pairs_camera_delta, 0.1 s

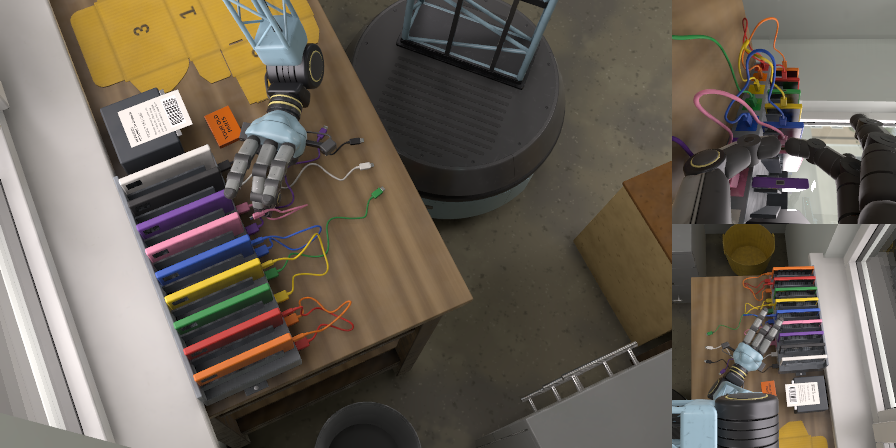R -129 -23 1303, -20 93 -30, -5 -32 -95, 4, tips 0 -16 159, 30 95 177, 0 11 161, -30 94 177. Camera 2052, 0 -34 -94

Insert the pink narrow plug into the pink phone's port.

position x=-4 y=+2 z=+0 rotation rx=+0.1 ry=-0.1 rz=+0.1 grip=-4 thumb thumb_x=+0 thumb_y=+16 thumb_z=-10 index index_x=+0 index_y=-1 index_z=+0 middle middle_x=+0 middle_y=-24 middle_z=-16 ring ring_x=+0 ring_y=-1 ring_z=+0
